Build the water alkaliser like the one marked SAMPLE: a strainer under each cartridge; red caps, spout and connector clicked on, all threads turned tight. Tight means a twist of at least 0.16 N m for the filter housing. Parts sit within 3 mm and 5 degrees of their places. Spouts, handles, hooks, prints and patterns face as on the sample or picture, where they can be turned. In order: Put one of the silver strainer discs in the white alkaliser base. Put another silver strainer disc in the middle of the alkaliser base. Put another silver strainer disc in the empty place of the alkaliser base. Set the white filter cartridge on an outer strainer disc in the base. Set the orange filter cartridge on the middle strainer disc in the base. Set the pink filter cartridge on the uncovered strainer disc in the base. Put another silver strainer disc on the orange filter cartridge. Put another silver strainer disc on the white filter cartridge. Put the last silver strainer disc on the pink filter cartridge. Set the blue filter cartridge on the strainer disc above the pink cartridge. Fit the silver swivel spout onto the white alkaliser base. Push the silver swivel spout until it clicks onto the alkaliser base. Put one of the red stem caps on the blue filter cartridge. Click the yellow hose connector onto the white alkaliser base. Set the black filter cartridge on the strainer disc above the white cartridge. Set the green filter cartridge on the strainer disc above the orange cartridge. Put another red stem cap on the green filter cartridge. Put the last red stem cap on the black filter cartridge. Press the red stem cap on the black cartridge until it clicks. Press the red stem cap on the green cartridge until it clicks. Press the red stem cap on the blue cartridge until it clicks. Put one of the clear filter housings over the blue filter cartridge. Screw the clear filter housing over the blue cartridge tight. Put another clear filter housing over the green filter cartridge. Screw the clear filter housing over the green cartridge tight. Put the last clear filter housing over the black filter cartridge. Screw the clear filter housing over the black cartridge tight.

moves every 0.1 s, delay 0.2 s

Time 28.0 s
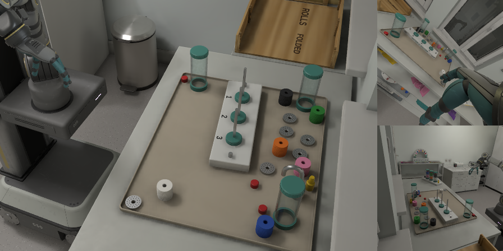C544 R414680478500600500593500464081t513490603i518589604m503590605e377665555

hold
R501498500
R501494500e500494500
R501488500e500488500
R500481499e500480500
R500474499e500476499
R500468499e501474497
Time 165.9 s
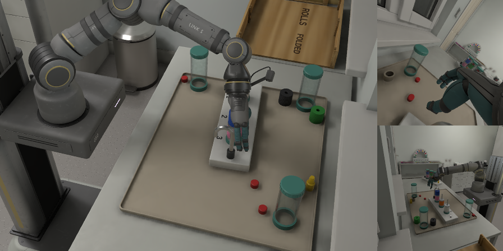C544 R538705446516598488481491402041t513514605i520567605m505567606e464651514

R511549489507489510500t500502499i500499499m500497499
R506539493505492507500t501507499i500496500m500496499
R503524497503495504500t500501500i500499500m500499500
Rt500505499i500498500m500498500
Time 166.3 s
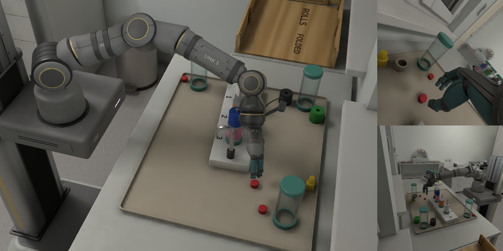C544 R544723440503600497495498400031t513517605i520561605m505561605e472663501

Rt500498500i500501500m500501500
Rt500499500
Rm500501500
hold
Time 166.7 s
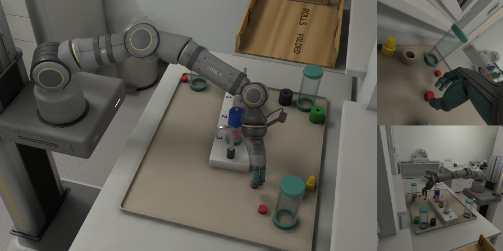C544 R545729439500600500499500400027t513520604i520559605m505560605e473667498

R499503499
R499509499
R499514499t500504500i500496500m500496500
R500517500
R500514500t500504500i500495500m500496500
R500509500t500504500i500495500m500496500
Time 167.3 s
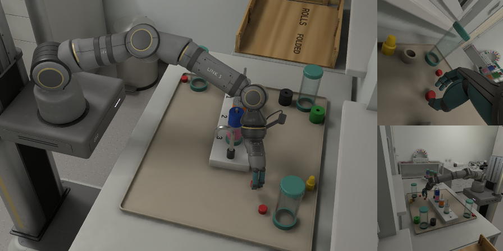C544 R545731439500600500499500400028t513519604i520559605m505560605e473667498

Ri500495500m500496500
Rt500503500i500495500m500496500
Rt500499500i500499500m501500500
Rt500507498i499497499m500498499
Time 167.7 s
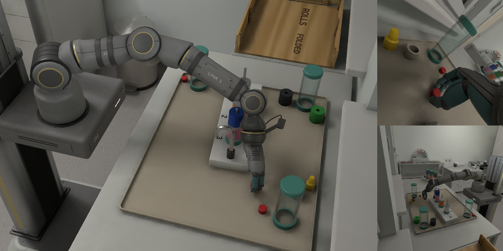C544 R545735439500600500499500400018t513524604i520554605m505555605e474669498

R500499499t501515495i499494497m500495497
R500491500500499500500t502521493i498491497m499492497
R499481500500496500500t502519494i499491497
R498466504500491500500i499491497m500491497
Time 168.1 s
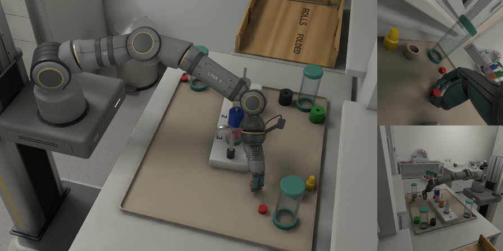C544 R545735439500600500499500400015t513525604i520552605m505554605e474669498

R497455508500486500500i499490497
R495446517500480500500
R491443524500476500500
R488445533500473500500
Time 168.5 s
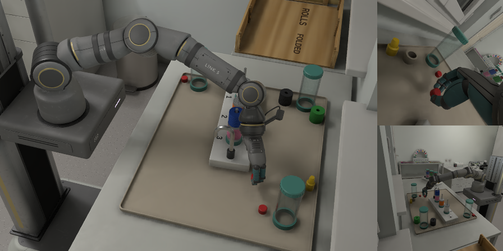C544 R545726440500600500507500400014t513526604i521553605m506554605e471662500

R486448539500471501500
R485453544500471501500
R484458547500471501500
R483466549500474500500
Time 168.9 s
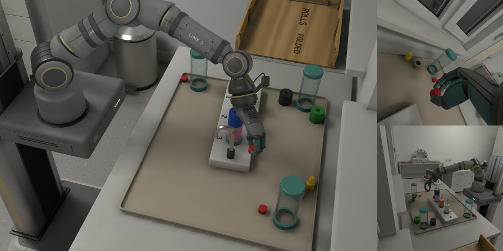C544 R542708450500600500535500406014t513526604i521552605m506554605e461644507

R483474548500477500500e458470508
R486485541500483500500
R490495531501488501500
R494501517
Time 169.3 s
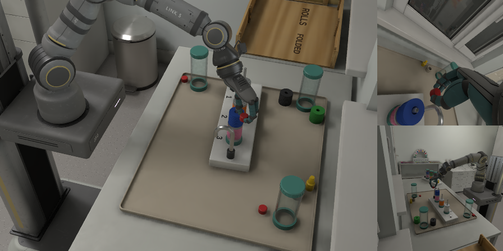C544 R536696465500600499562499422014t513526604i521552605m506554605e445631510

R497502507
hold
R500500499500500500500
R500500499
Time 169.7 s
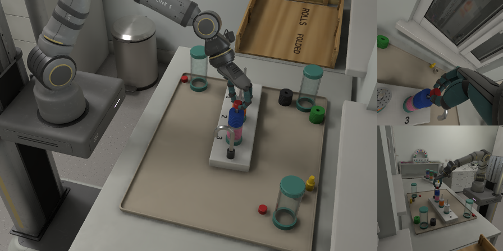C544 R533695473500600500570500429014t513526604i521552605m506554605e440627511

Rt503517494m499490496
R500501499
R501503499
R501505499
R501506499500500499500
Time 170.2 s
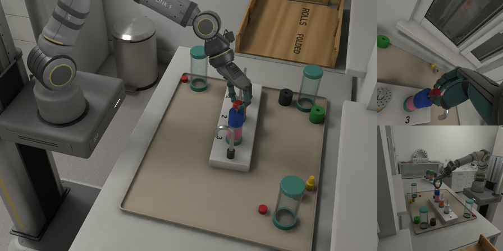C544 R533695474500600500570500429014t514526604i521552605m505553605e440627511

R500506500
R500506500
R500506500
R500506499
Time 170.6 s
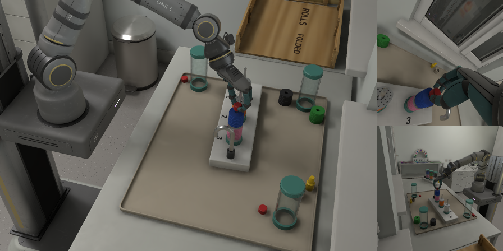C544 R533697474501600500570499429014t514526604i521552605m505553605e440628511

R500505499
hold
hold
hold
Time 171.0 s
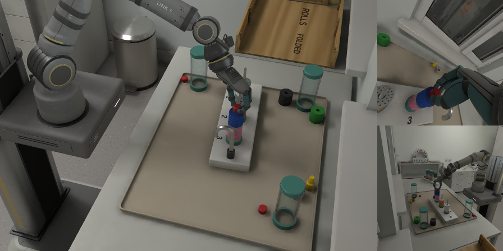C544 R533699474500600500570500429014t514526604i521552605m505553605e441628512

hold
Rt501509497i499496498m500496498
Rt500501500i500500501m500499500
Rt500499500i500501500m500501500
Rt500499500i500502500m500502500
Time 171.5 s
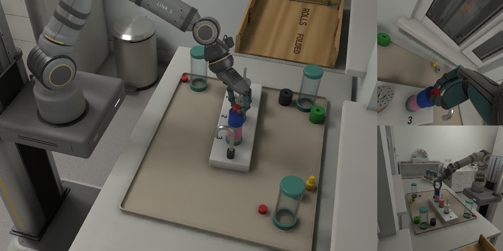C544 R533699474501600500570499429016t514524604i521552605m505553605e441628512

Rt500499500i500502500m500503500
Rt500498500i500503500m500503500
R500500499t500495500i500506500m500505500
Rt499495500
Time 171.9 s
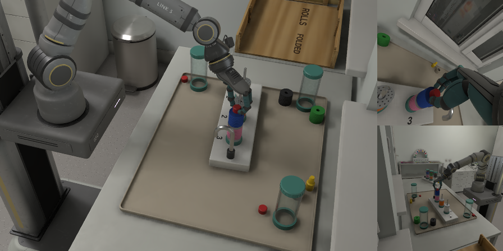C544 R533699474501600500570499429021t514522605i521554605m505556605e441628512

Rt499497500i499504500m500503500
hold
hold
hold
R500491499i500501500m500501500
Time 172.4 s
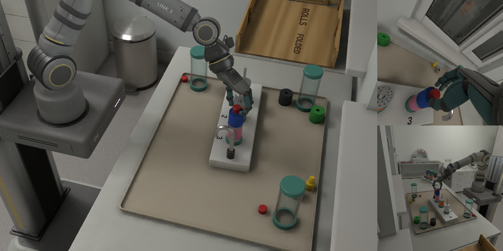C544 R533699474501600500570499429029t513518605i520560605m505560605e441628512

R500482499
R502475498
R505476495
R515485487
R526495478
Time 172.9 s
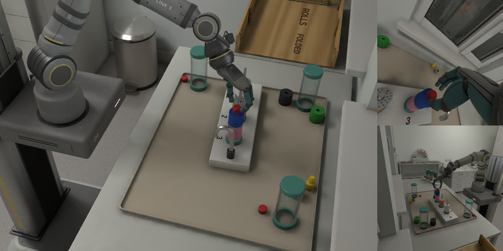C544 R533695474501600500570499429030t513518605i520560605m505560605e440627511

R538507469
R546514463
R550521459500498498500
R550524458500496495500
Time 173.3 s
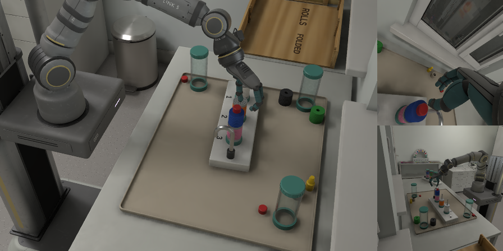C544 R542692467500600500570500429030t513518605i520560605m505561605e451634507

R549528458501491489500
R547530459502487483500
R546533460503482478500
R544535461504480476500
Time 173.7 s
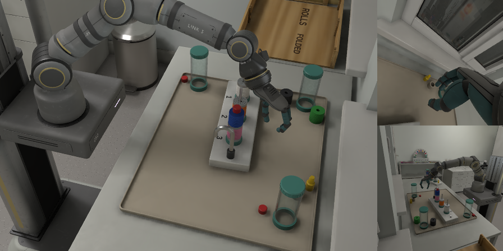C544 R557699456504600500573497431030t513518605i520560605m505561605e461643499

R541538464505480476500
R536539466506481478500
R526536473505485482500
R516530480504489486500
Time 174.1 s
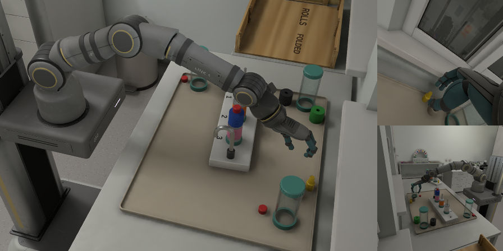C544 R573711444526596508583482448030t513518605i520561605m505561605e467654481

R508518488
R503509495
hold
R500501501
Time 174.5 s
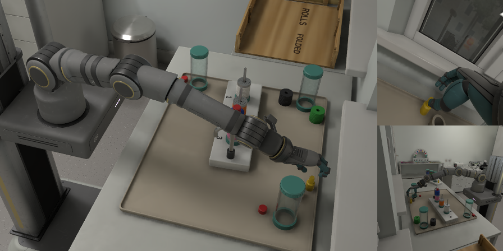C544 R580721437539590518586471459030t513518605i520561605m505561605e467671466

hold
hold
hold
hold
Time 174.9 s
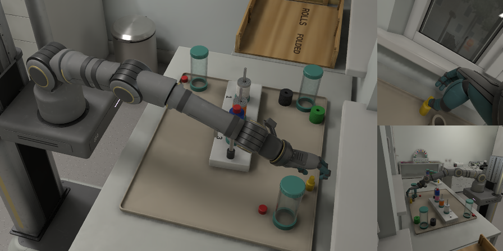C544 R581722437540590518586470459030t513518605i520561605m505561605e467673465

hold
R500499501
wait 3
R500507500
R499515500
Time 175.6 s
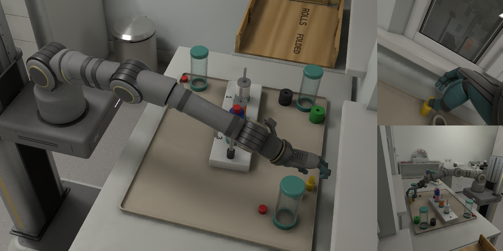C544 R581722437540590518586470459030t513518605i520561605m505561605e467672466

R499522500
R499524499500500499500t500503500i500497500m500498500
R500524499t500505500i500495500m500495500
R500522499t500505500i500495500
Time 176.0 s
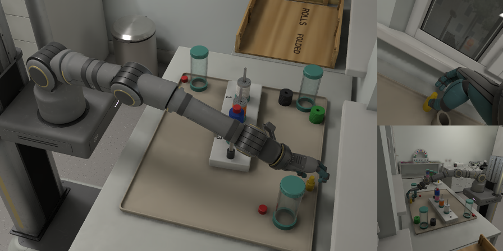C544 R580728437540590518586470459029t513518605i520560605m505560605e468676465

R500515500t500505500i500495500m500495500
Rt500504500i500495500m500495500
Rt500499500i500499500m500495500
Rm500498500
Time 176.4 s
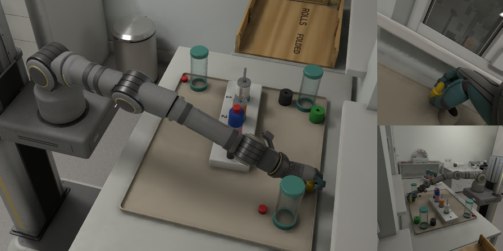C544 R581733437541589518586469459019t513523605i520555606m505555605e468680465

Rt500508498i499495499m500497499
Rt501517495i499491497m500495497
R500495500500501500500
R500485500500503500500m500494498
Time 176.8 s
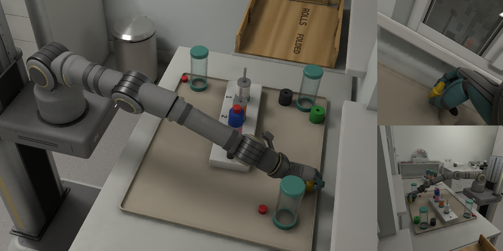C544 R581734437541589518586469459018t513523604i520554606m505553605e468680465

R499471505500507500500
R497457512500514500500m499494498
R493451522500520501500t502515495m499493497
R489450529500525501500t502516495i498492498
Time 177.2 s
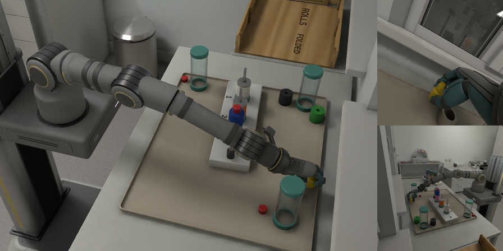C544 R581727439542590516583469454016t512525604i520553605m506553605e468671467

R485452534500528500500t503519493i498490497m500492496
R484454538500531499500t503520493e501479605
R484457543499532499500e497501604
R483461550499533499500
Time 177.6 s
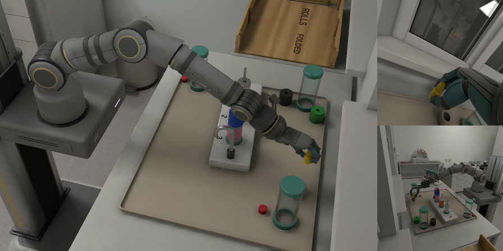C544 R577715447543590506570471435015t513525604i520553605m505552605e469657485

R482466556498534500500
R481471562498534500500
R480475566498534500500
R478481568499533500500
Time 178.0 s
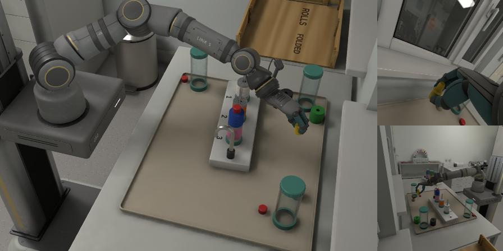C544 R570701465542590488537470412015t513525604i520553605m505552604e466661521

R477485569499530500500
R477489569499523500500
R476493569499515501500
R476496569
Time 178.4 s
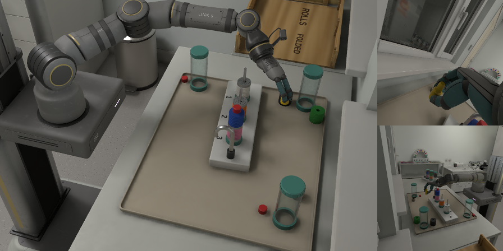C544 R563695486537589473506469405015t513525604i520553605m505552604e463668530

R475499569
R475502568
R475506568
R476511565
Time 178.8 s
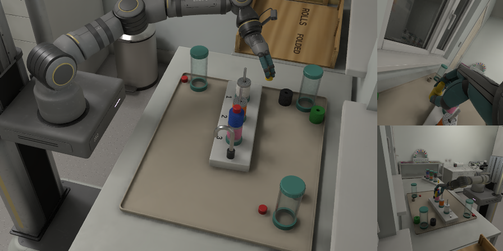C544 R555694506535589471500469405015t513525604i520553605m505552604e460669535

R478517561
R482525548
R487534533
R493544517
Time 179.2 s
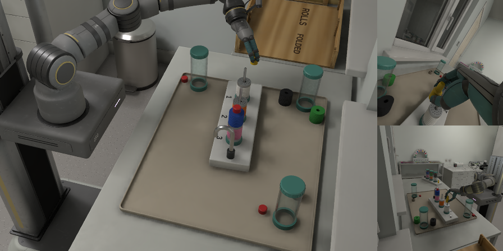C544 R547699529534589471500469405015t513525604i520553605m505552604e454672542

R497551507e499526505
R499548501e500525503
R500539499
R500523499
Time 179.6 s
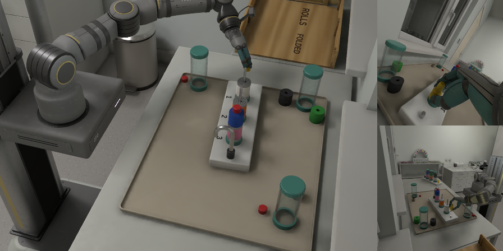C544 R545714534534589470500469405015t513525604i520553605m505552604e453679544

R500511499
hold
hold
hold
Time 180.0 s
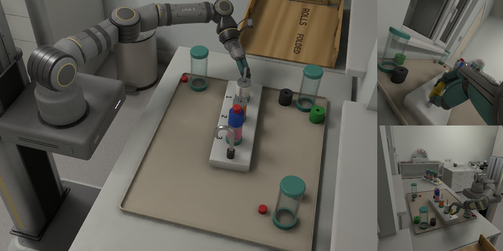C544 R545720534534589471500469405015t513525604i520553605m505552604e453682544

hold
hold
R500499498
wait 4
R500501499500501500500
R500503499
R499506499
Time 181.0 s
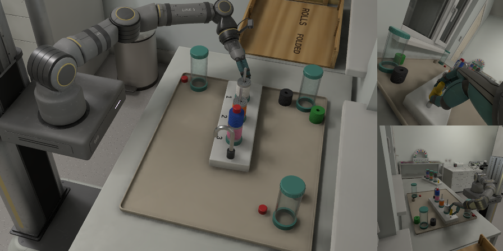C544 R545720533534589471500469405015t513525604i520553605m505552604e453682544

R499507499
R499507499
R500506499
R500505499
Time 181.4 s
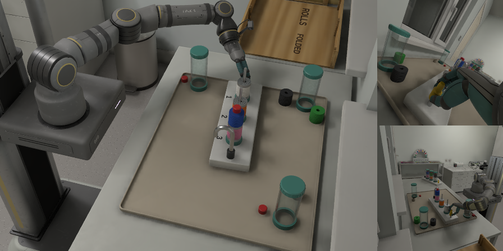C544 R545722533534589470499469405015t513525604i520553605m505552604e453683544

hold
hold
hold
R500505498t502524491i498487496m499490497
